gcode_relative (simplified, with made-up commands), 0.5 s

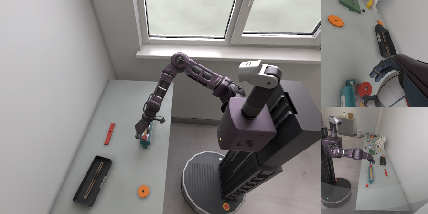R 517 -24 89, 0 0 -100, 69 73 0, 35, tips 12 16 104, 20 63 105, 5 64 105, -8 33 55, -18 33 50. Base. Camera 340 433 942, 10 -61 -78, -99 -10 -4

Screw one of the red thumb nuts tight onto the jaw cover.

G91 G1 X-0.2 Y-0.1 Z-19.0 A0.0 B0.0 C0.0 S34.9
